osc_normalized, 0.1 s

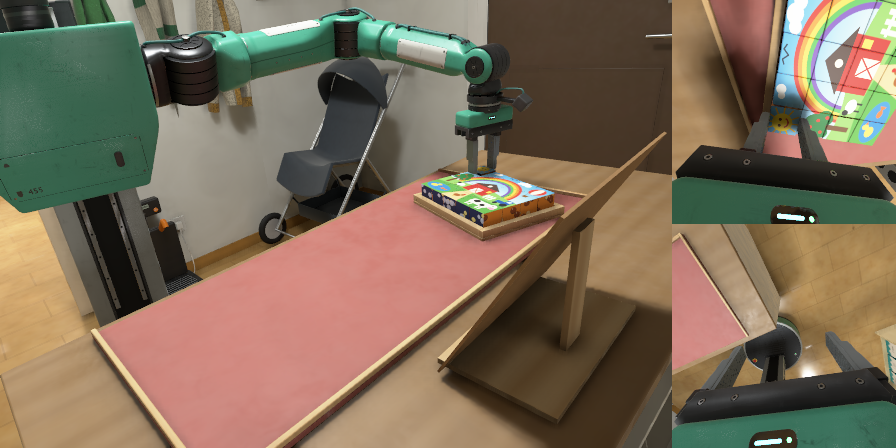R 514 -199 330, 0 0 -100, 0 -100 0, 110. L 369 760 67, -1 0 -100, -9 -100 0, 39. Base. Camera 1077 72 385, -83 38 -41, 46 88 -11

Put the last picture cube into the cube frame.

[0.000, 0.000, 0.000, 0.000, 0.000, 0.000, -1.00, 0.000, 0.000, 0.000, -0.002, 0.004, -0.001, 0.02, 0.000, 0.000, 0.000]
